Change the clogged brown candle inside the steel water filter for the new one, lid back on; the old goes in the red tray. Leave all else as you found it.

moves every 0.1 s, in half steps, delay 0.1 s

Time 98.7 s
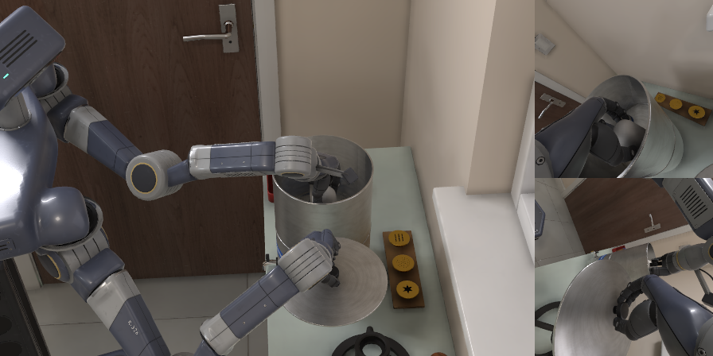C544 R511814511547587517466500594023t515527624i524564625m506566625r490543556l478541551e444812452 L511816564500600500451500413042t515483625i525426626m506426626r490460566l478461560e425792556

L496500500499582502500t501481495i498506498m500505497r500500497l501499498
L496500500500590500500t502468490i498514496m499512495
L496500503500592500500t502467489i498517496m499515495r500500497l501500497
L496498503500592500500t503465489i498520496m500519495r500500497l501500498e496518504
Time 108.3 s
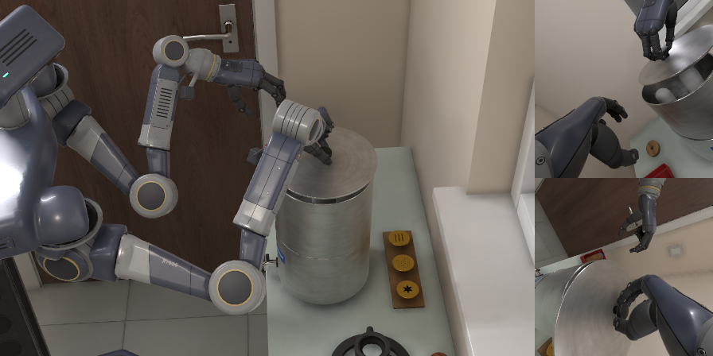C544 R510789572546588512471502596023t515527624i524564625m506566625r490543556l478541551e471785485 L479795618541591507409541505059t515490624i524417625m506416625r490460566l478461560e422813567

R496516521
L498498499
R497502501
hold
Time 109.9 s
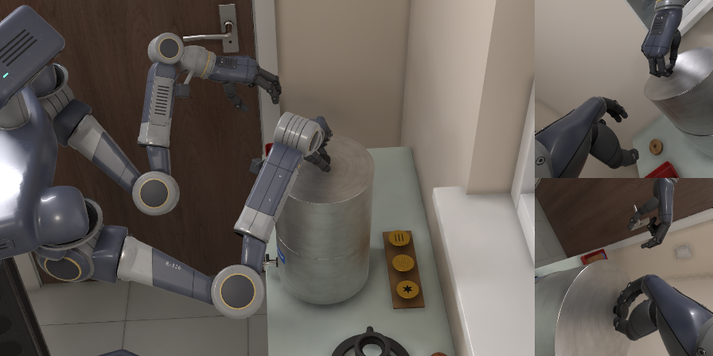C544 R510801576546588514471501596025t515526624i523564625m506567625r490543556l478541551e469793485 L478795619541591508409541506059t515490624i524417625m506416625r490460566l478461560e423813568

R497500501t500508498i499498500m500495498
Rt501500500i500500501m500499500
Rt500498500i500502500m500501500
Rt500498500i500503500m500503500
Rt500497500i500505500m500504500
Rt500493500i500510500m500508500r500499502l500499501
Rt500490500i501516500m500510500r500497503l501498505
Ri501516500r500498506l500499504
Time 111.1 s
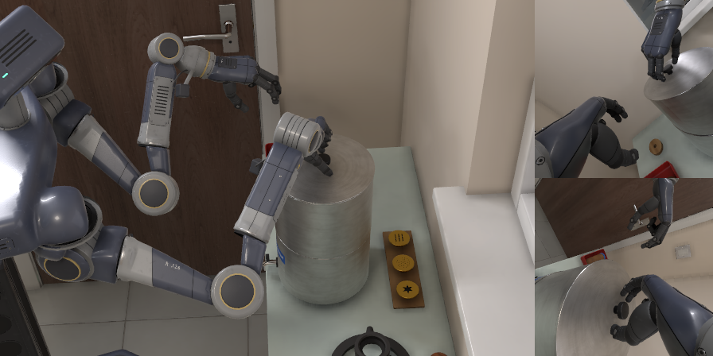C544 R510801576546588514471500596053t514514624i523585625m506579625r490540562l478539556e469793485 L478796619541591508409541506059t515490624i524417625m506416625r490460566l478461560e423813568

R496490500i501499500r500500502
R494472499i501498501r500500502l500500502
R486456497i500495501r500500502l500500502
R476446495499500497500i499495500r500500502e506464496
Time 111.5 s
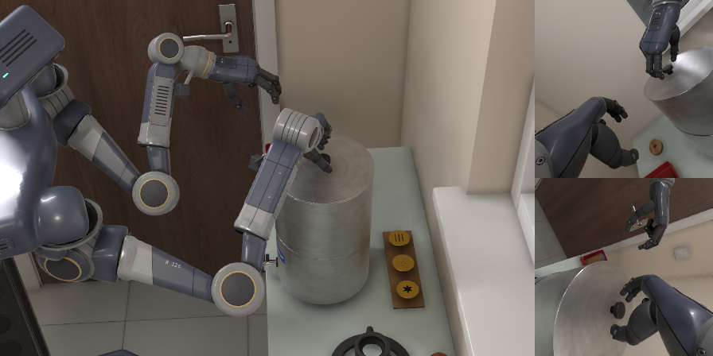C544 R509796575546588514471501596052t515514624i524583626m506579625r490540565l478539558e470790485 L478796619541591508409541506059t515490624i524417625m506416625r490460566l478461560e423813568

R458448490501500494500
R435454483503500490500i500498500
R421462479504500487500m501500500
R419466478504500487500
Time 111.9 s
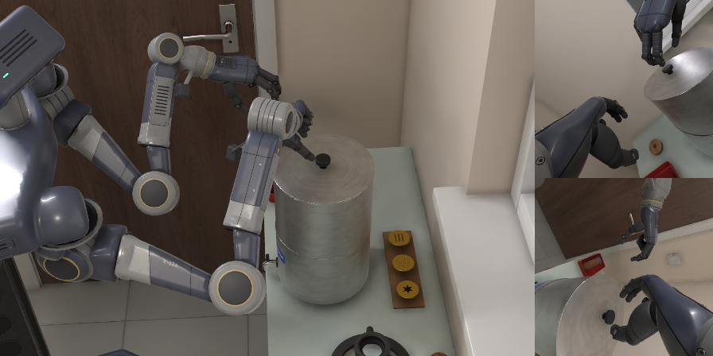C544 R497786572552584515471501596050t515514624i524579625m506579625r490540566l478539559e469787480 L478795619541591508409541506059t515490624i524417625m506416625r490460566l478461560e423813568

R433472482503500490500e495490479
R452480489501500494500e497486487
R471490495500500496500e498492490
R487496498
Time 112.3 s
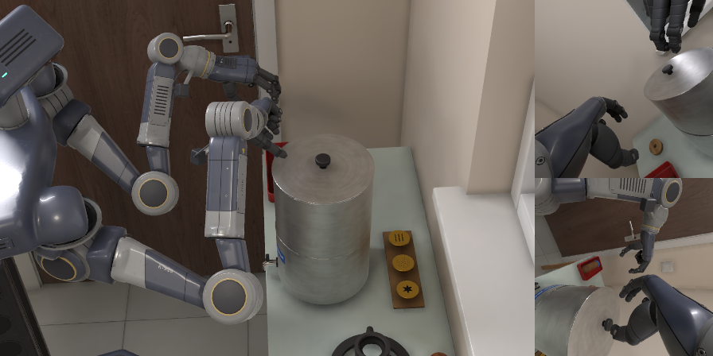C544 R486781569558580516471501596050t515514624i524579626m507579625r490540566l478539559e468785476 L478796619541591508409541506059t515490624i524417625m506416625r490460566l478461560e423813568

hold
hold
hold
hold
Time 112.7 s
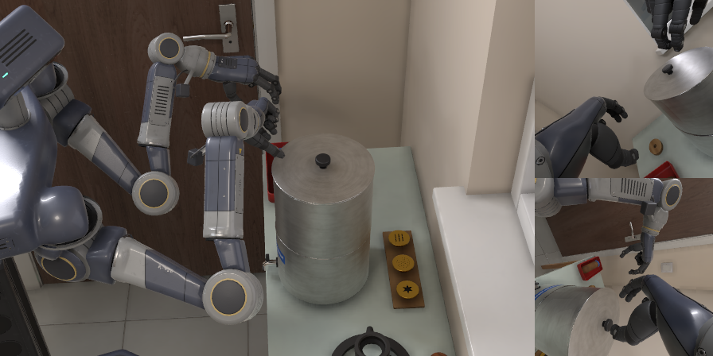C544 R486781569558580516471502596050t515514624i524579626m507579625r490540566l478539559e468785476 L478796619541591508409541506059t515490624i524417625m506416625r490460566l478461560e423813568

hold
hold
hold
hold
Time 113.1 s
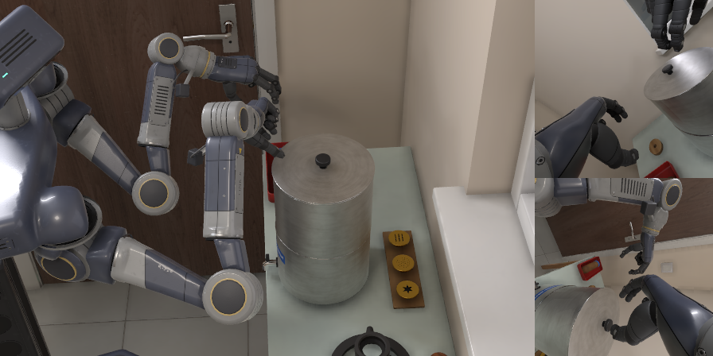C544 R486781569558580516471502596050t515514624i524579626m507579625r490540566l478539559e468785476 L478795619541591508409541506059t515490624i524417625m506416625r490460566l478461560e423813568

hold
hold
hold
hold
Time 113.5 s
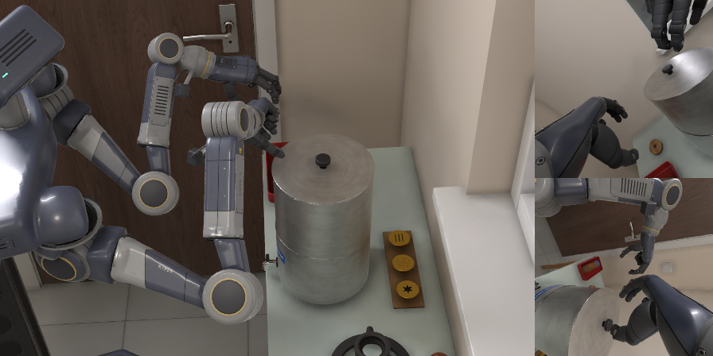C544 R486781569558580516471502596050t515514624i524579626m507579625r490540566l478539559e468785476 L478795619541591508409541506059t515490624i524417625m506416625r490460566l478461560e423813568

done
